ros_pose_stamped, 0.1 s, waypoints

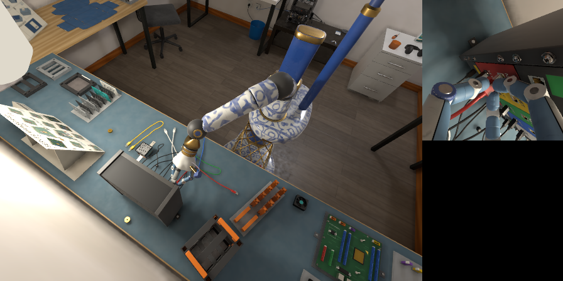R 705 -246 180, 60 -6 -80, 35 -88 32, 9, tips 0 -14 145, 8 4 144, -12 8 146. Base. Camera 905 -47 953, -49 -18 -85, -44 89 7
pose: {position: {x: 0.7051, y: -0.2456, z: 0.1798}, orientation: {x: 0.922, y: 0.224, z: 0.299, w: 0.103}}
gripper: {position: 0.0089}
thumb: {thumb_x: 0.0000, thumb_y: -0.0136, thumb_z: 0.1454}
index: {index_x: 0.0081, index_y: 0.0042, index_z: 0.1442}
middle: {middle_x: -0.0125, middle_y: 0.0075, middle_z: 0.1459}
base: {forward: 0.0000, left: 0.0000, turn_left: 0.000}

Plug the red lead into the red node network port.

pose: {position: {x: 0.7080, y: -0.2459, z: 0.1801}, orientation: {x: 0.920, y: 0.222, z: 0.305, w: 0.104}}
gripper: {position: 0.0000}
thumb: {thumb_x: -0.0010, thumb_y: -0.0076, thumb_z: 0.1427}
index: {index_x: -0.0008, index_y: 0.0007, index_z: 0.1390}
middle: {middle_x: -0.0040, middle_y: 0.0014, middle_z: 0.1415}
base: {forward: 0.0002, left: 0.0004, turn_left: 0.000}
